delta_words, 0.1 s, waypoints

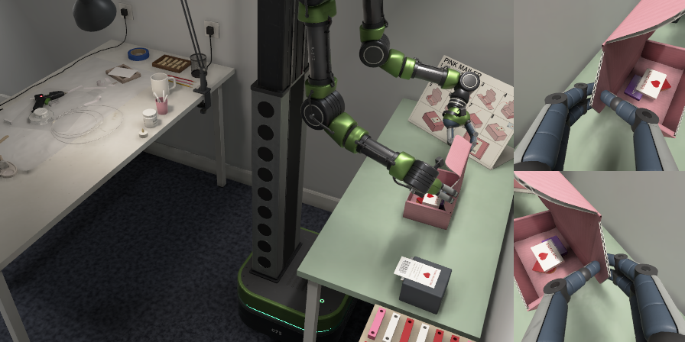R 585 1091 1314, 76 62 22, 46 -26 -85, 0, tips 0 -6 144, 12 10 145, -12 8 146. L 717 1090 1562, 23 62 -75, -96 25 -8, 0, tips 0 9 143, 12 -6 145, -12 -6 145. Base. Camera 2052, 0 60 80, 100 0 0

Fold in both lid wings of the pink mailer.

R left 3 away 12 tipaway 5 cw 10 tipleft 1t500511494i500493497m500486494 L left 9 near 4 tipnear 1 ccw 10 tipleft 5t500490496i500508496m500512495 B500500500
